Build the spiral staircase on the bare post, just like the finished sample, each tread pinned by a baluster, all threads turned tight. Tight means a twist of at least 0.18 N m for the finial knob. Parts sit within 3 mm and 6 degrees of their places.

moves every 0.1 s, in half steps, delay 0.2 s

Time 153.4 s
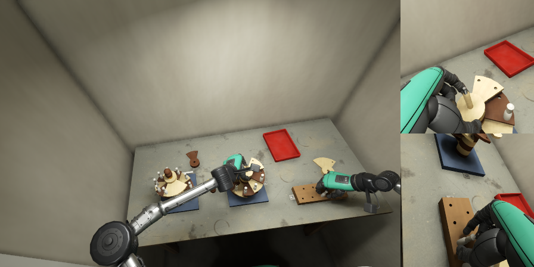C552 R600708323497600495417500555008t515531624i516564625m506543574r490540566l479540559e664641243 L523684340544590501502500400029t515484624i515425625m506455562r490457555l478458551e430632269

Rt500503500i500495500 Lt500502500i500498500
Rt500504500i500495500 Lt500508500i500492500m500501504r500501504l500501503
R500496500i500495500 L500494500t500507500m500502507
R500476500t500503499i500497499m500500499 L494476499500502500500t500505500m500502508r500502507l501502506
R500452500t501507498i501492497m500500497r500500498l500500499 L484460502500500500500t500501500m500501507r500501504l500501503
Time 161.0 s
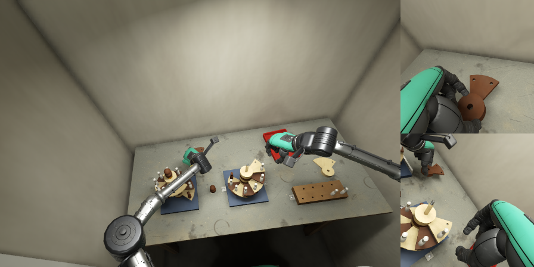C552 R549663342496600498443499582012t515528624i515566626m507544571r490541564l478540557e639640287 L475700367520595524576500435027t515482624i515425625m506456566r491460559l479459553e433636273

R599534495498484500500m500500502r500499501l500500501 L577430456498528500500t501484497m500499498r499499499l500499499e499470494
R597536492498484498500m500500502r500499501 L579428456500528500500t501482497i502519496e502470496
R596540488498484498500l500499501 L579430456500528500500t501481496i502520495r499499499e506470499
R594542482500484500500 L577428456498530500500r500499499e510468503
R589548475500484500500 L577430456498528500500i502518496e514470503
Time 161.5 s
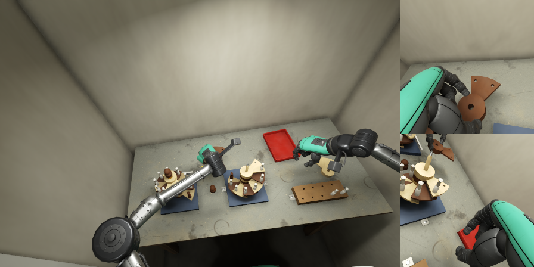C552 R576672341496600497431500572012t515528624i515566626m506543573r490540566l479540559e654643269 L496682355525595517557500418028t516483624i515425626m506455563r490458556l478458551e433628271

R584554467500484500500 L575432456500528500500e516470504
R575558458498484500500 L573432460500526498500t501479496i503520496
R566562451498486498500 L564442465498524498500
R553558453500488498500 L545470475498518500500i503520495
R543550458500492500500 L524496486500510500500
